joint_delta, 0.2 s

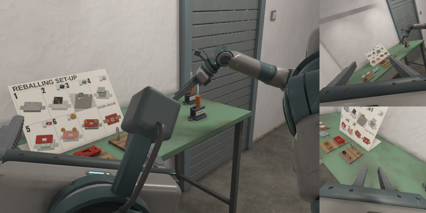R joints 29 61 -20 122 -123 69 22, 636 -363 957, 68 24 -69, 33 -94 1, 39. L joints -24 41 79 133 124 -72 138, 338 445 1171, 78 -62 -7, -61 -73 -30, 128. Torso joints 674. Base. Camera 86 655 1316, 50 -80 -33, -85 -53 -2

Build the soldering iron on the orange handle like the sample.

R522432446498473504464500 L500500500500500500500500 B500500500
